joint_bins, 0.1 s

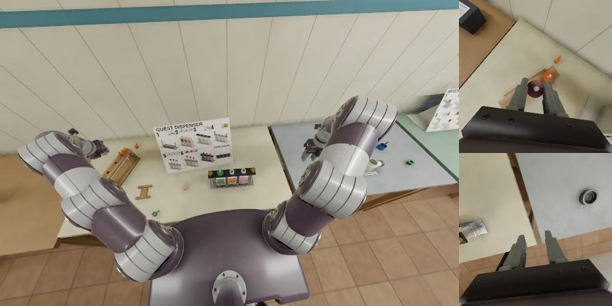R joints 41 20 37 84 0 40 145, 368 -454 1069, 0 0 -100, -10 -99 0, 38. L joints 42 58 2 70 30 20 136, 557 584 1059, 50 22 -84, 40 -92 0, 32. Torso joints 845. Base. Camera 14 -9 1710, 56 -8 -82, -14 -99 0

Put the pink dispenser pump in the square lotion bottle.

128 128 128 128 128 128 128 104 127 123 131 133 134 126 120 60 128 128 128 128
